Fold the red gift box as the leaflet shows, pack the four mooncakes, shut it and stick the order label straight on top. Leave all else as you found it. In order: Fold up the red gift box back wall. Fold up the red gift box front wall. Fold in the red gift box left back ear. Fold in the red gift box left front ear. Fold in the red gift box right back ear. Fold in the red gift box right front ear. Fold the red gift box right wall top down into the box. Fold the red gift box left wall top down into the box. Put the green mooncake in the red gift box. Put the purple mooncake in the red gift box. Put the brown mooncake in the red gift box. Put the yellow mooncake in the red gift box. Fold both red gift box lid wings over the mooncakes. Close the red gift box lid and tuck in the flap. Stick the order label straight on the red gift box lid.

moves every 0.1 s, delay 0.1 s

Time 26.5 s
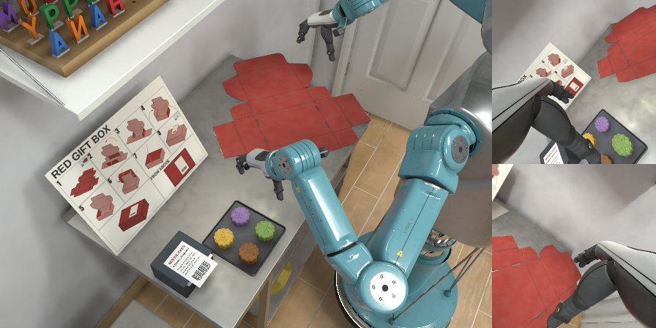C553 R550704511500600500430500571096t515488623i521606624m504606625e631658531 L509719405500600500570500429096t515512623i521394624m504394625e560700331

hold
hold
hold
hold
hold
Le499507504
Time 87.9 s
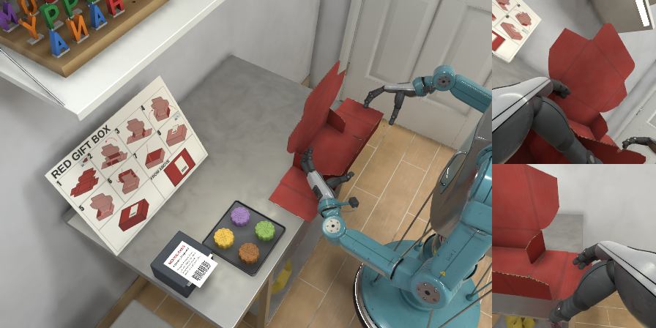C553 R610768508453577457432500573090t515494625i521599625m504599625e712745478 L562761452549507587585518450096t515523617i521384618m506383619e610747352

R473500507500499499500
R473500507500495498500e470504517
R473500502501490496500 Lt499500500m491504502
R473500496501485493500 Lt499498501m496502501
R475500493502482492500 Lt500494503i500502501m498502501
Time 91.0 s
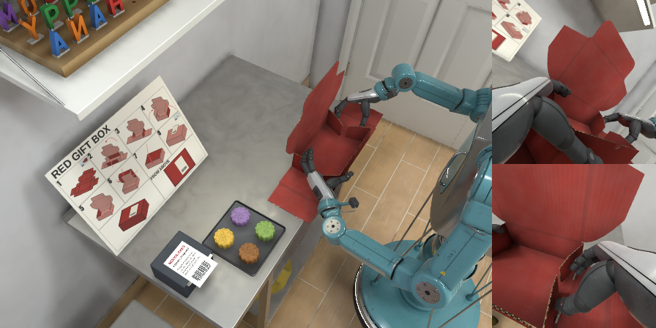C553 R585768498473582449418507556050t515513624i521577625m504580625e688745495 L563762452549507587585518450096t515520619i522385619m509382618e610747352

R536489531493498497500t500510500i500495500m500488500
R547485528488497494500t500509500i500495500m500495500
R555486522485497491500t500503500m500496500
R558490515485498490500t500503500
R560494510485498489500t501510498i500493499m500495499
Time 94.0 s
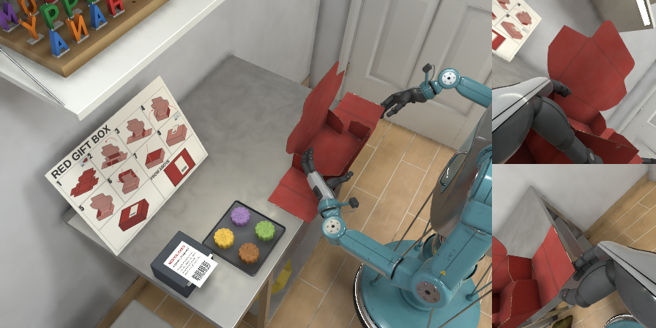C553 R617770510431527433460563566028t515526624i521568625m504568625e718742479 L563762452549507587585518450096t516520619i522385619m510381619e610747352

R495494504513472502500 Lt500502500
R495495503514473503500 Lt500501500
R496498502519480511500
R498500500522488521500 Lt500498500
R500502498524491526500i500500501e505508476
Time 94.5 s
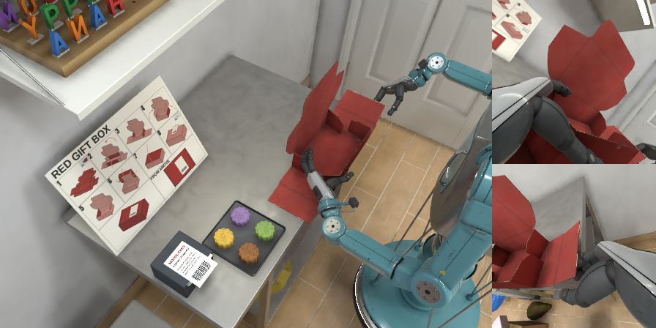C553 R616768511460545420426537557028t515526624i521568625m504568625e714739498 L563762452549507587585518450096t516522618i522385619m510381618e610747352

R500502498525491526500 Lt499500500
R497498500525487524500
R494491500526483520500 Lt500499501
R490485500527480517500
R486481499527479514500i500499499
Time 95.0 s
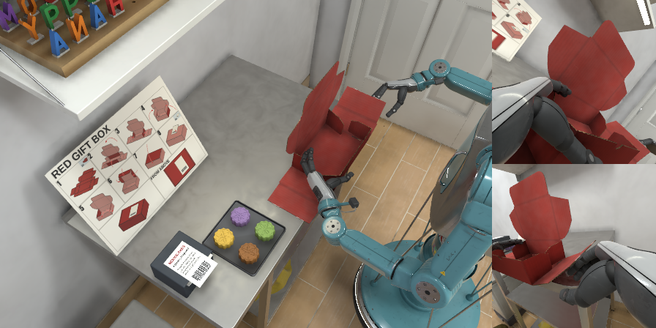C553 R613766511456562435410473534028t515526625i521568626m504568625e712742492 L563762452549507587585518450096t515521618i522385619m510381618e610747352

R483478498526477512500 Lt500499500
R480476496526476510500
R475477492526475509500i501501500
R472479488525474507500
R471482486522474505500
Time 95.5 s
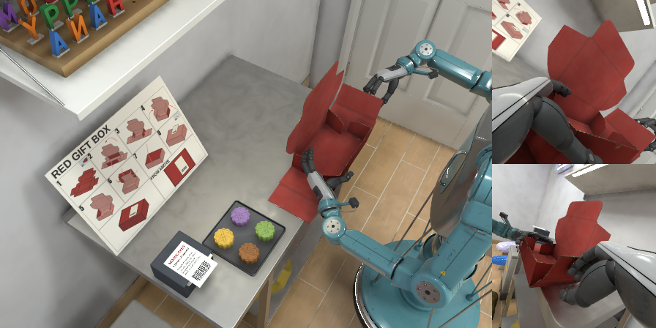C553 R602755508469583454416453474027t515526625i522567625m504568625e698739507 L563762452549507587585518450096t515520618i522385619m510381618e610747352

R472486485519475504500i500502500
R473490482517477503500 L501505501499501496500
R474493479516479503500i499501500
R476498479518486506500
R480503480519493510500i500499500m500502500
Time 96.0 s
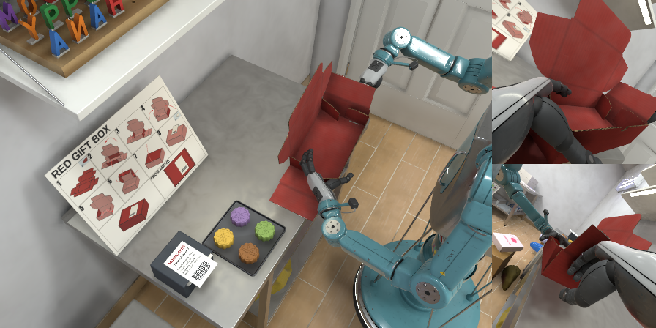C553 R590750501477593470436462433028t515526625i521569625m504567625e681734515 L562763452549507587585517450096t514521618i522385619m509381618e610747352

R483507482521498515500
R484512483522501519500m500505502
R486519483520504521500i500504501m501508502e520519473
R489525483518505521500i501507502m501510503
R493527486515504514500i501510502m501510502
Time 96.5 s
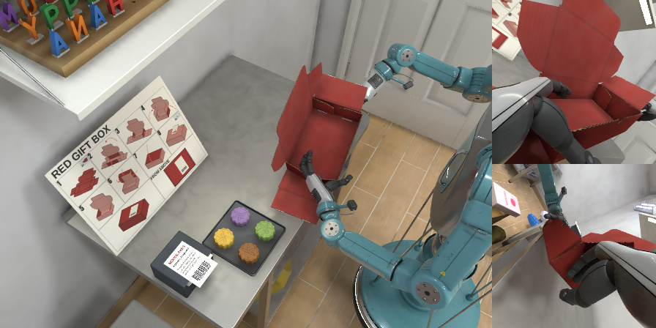C553 R580755496444583508446471421023t515525625i520561624m504566625e685740506 L562764450551507586585515449096t514521618i522385619m505384620e609746351

R495521494510503508500i501512503 Lt501501500m499500500
R497518502507502505500i500504500m500502500 Lt501502499i500499499
R498518502506502504500i500501500m500497500 Lt501503499
R498517502506502501500m500496499
R498517502505501499500i501500500
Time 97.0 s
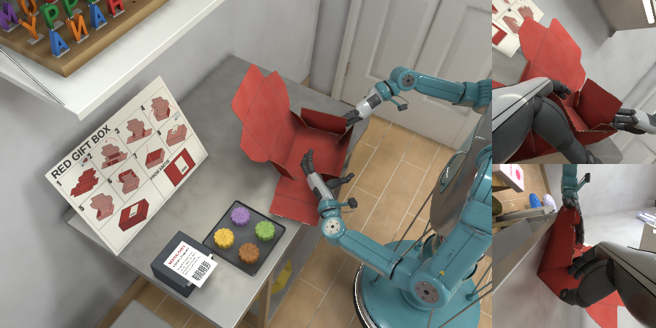C553 R578765496437575522445477420030t515525625i521570626m504570626e689743500 L563763452550506586585514449096t515523617i522384618m504384620e609747352

R498516503504500497500
R498515503503500497500m500499500 Lt501500500
R499510501502500498500
R500506499 Lt501499500i499501500
hold
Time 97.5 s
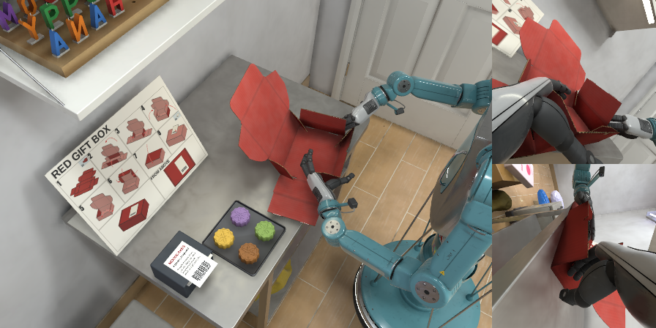C553 R577769497439575525444482419027t515525625i521566625m504568625e688743500 L563763452550506586585514449096t515523617i522384618m504384620e609747352

Lt500499500
Ri501504501
Re501494512 Li500499500
Ri501505501e502486527 Lt501500500
Re501481534
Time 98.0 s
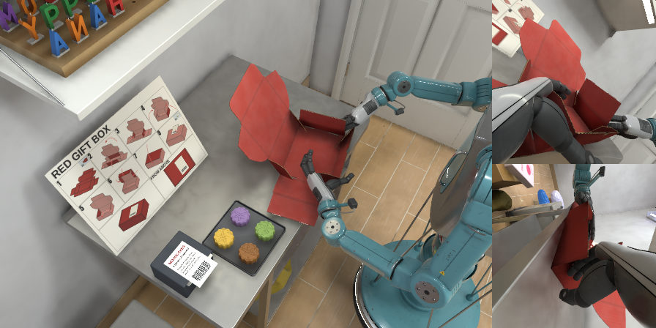C553 R577769497439575525444482419027t515525625i521567625m504568625e688742502 L563763452550506586585514449096t515522617i521384618m504384620e609747352

Re499479533
R500503499i502505500e497479530 Lm500499500
Re495478527
Re494478525
Ri502506501e493479522 Lt502500501i501501501
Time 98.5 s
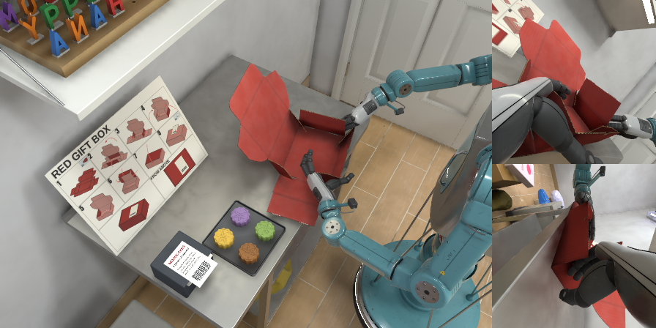C553 R577769497439575525444482419027t515525625i521567625m504568625e688731519 L563763452550506586585514449096t516522617i521384618m504383620e609746352

R502503503t500499500i501507501m500501500e495482518 L500498502
R506502510i501507501e501484515 L500494502t501500500
R510501516i501506501 L500489500t500499500m500500499
R514498519 L499486498t499499500
R519494517i500501500 L498483496i500500499
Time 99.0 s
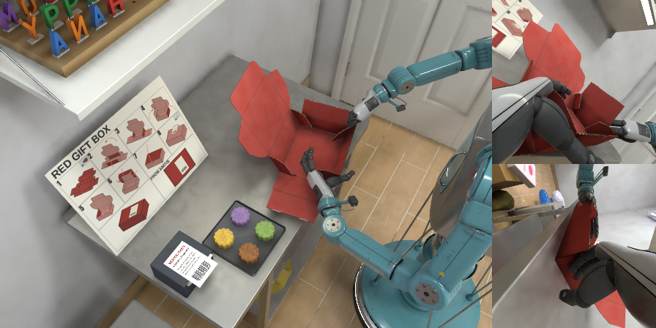C553 R580770502439575525444482419032t515524625i522574626m504569625e688721529 L563760452550506586585514449096t517522617i522385619m504383619e609746351

R525490513i499497500 L497483494t499500500
R530485507i499495499 L497485492m500500501
R534481500499501500500 L497486490
R527475485493507498500 L497490492
R510469468482517494500i500499500
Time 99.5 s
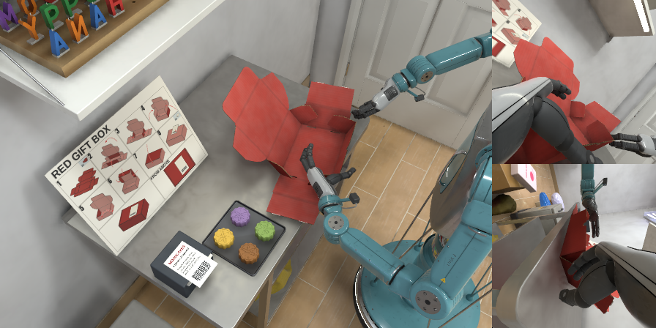C553 R595762506440576525443481420030t515524625i521570625m504569625e701712534 L561752448550507586585514450096t515522618i522385618m504383620e607744345

R496471461475526494500 L497499499499500499500
R489479463475532495500 L493500498498500497500
R486490466477534497500 L489499497496500496500
R483498469478535499500 L485499497495500495500
R481503470479536500500 L482498496495500494500
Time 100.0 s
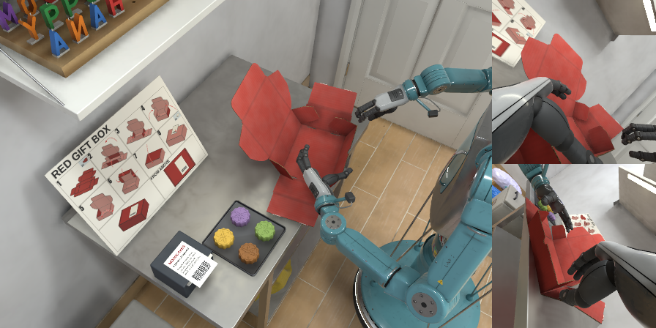C553 R592752486457589516412463472030t515524625i521569625m504569625e701735512 L557751447550508586586508449096t515522618i522385618m504383620e604742342

R481505469480536499500e472531416 L482499496494499493500
R485504474484528499500e476514446 L486499497495499495500
R492502486493513500500e487504478 Le489493495
L499500500
R499500499500500500500
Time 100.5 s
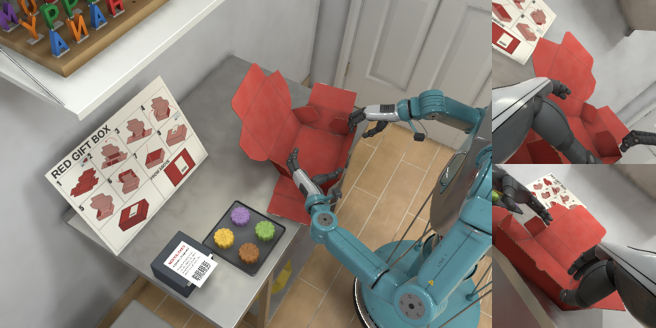C553 R586754475464593509410463524030t515524625i521569625m504569625e690749480 L551751445551510586586498449096t515522618i522385618m504383620e594738338

hold
hold
R497511499500500501500t500505500i500495500m500495500e502499506
R494520499500501501500e502499510
R493523500t500505500i500495500m500495500e501499507
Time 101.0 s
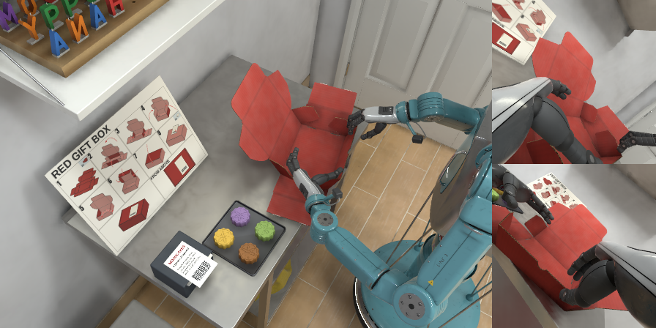C553 R585757475464593510411462524025t515527625i521567625m504567625e690749480 L551751445550510586586498449096t515522618i522385618m504383620e594737338

R493520501500501501500t500505500i500495500m500495500e501500501
R493518502t500504500i500495500m500495500e500500499
R494516502t500505500i500495500m500495500
R496510502t500505500i500495500m500495500
Rt500505500i500495500m500495500
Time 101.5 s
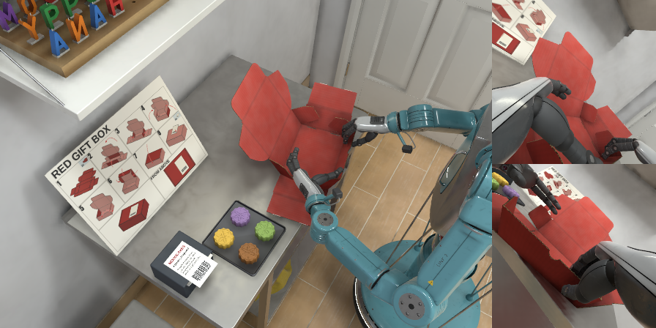C553 R581767476463592510411462525009t515535625i521559626m504558626e690748482 L551751445551510586586498449096t515522618i522385618m504383620e594737338

Rt500505500i500495500m500494500
Rt500505500i500494500m500494500
Rt500505500i500495500
Rt500504499i500497499m500499499
Rt501511495i499493496m500497497
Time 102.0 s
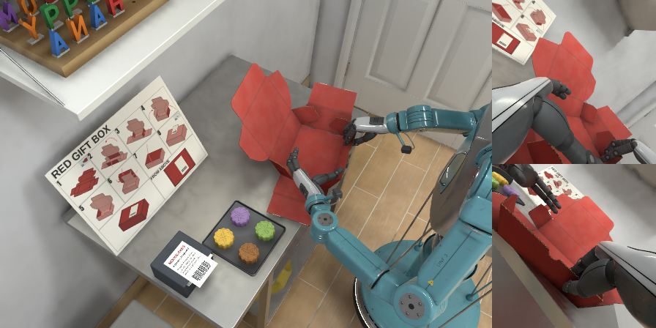C553 R581767476463592510411461525000t515539625i522553626m504552626e690748482 L551751445551510586586498449096t515522618i522385618m504383620e594737338

Rt502518492i499489494m500495496
Rt502519492i499488495m500494497
hold
Ri498488495
hold
R501500500500501497500
R504499500498502493500e492500502
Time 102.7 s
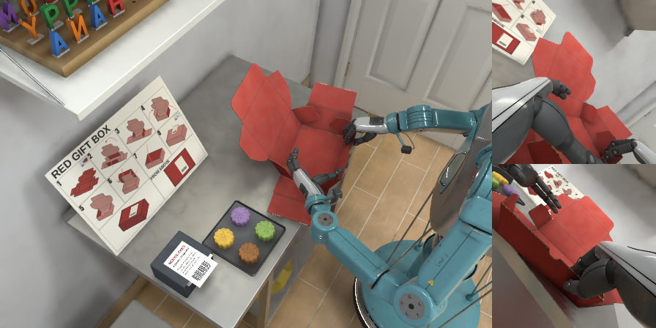C553 R581767476463592510411461525000t515541624i521553625m504552625e690748482 L551751445551510586586498449096t515522618i522385618m504383620e594737338

R505498500497504491500e487498508
R506498501497504490500e485497513
R506499501497504489500e483496514
R506499501496505489500e483497510
R508499501496505490500e486498506
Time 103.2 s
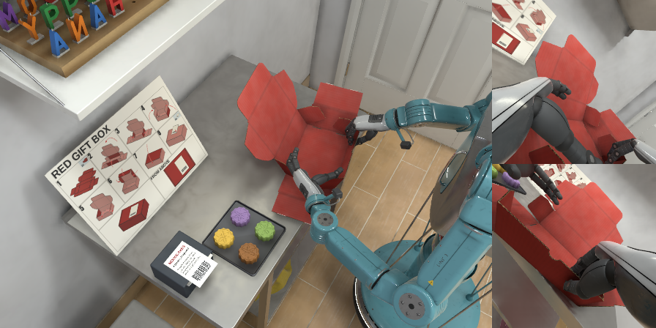C553 R585766476481598507408479533000t515541624i521552625m504552625e682747487 L551751445550510586586498449096t515522618i522385618m504383620e594737338

R511499500496506491500e491498506
R514499500497507492500e494498505
R515500501497508492500e496499500
R512500501497506493500
hold
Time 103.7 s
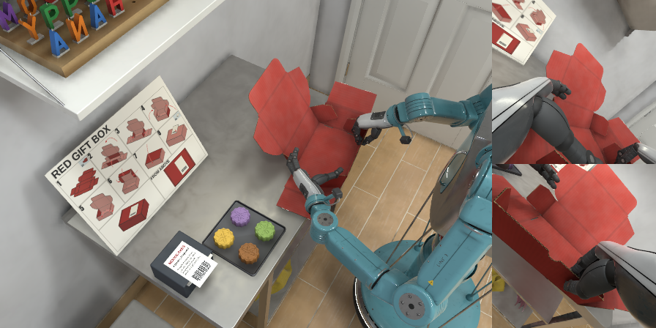C553 R591766476495600502411495544000t515540624i521552625m504552625e679747488 L551751445551510586586498449096t515522618i522385618m504383620e594737338

R501500500
hold
hold
R499500500499500499500 L499501505501499500500t499505497i499494496m500495496
R499500500499500498500e493498506 L498502510501498501500t498505497
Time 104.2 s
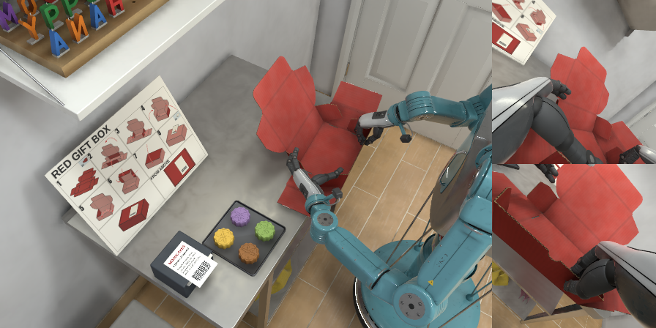C553 R593766476498600501411498546000t515540624i521552625m504552625e679747488 L551751445550510586586498450096t515522617i522385618m504383620e594737338

R499500501499500497500e492496510 L498503512501498501500t497504497i500495497
R499500502499500497500e492496509 L498503512502497501500t501502498
R498500501498500497500e493497505 L498503511502497501500
R498500501498500497500 L497503511501497501500
R498500501498500497500 L497503512501497501500
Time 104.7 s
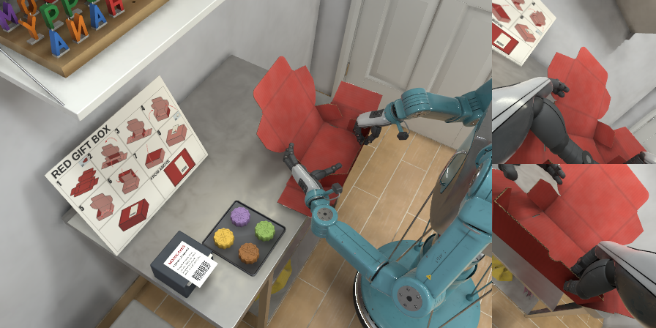C553 R592766476503600498411504546000t515540624i521552625m504552625e676745491 L550752452546508588589501454096t515527614i521379614m504378616e596741344

R499500500499500498500 L499503511
L502506504500499499500
R500500500 L506509498499499497500
L509507496
L511503496
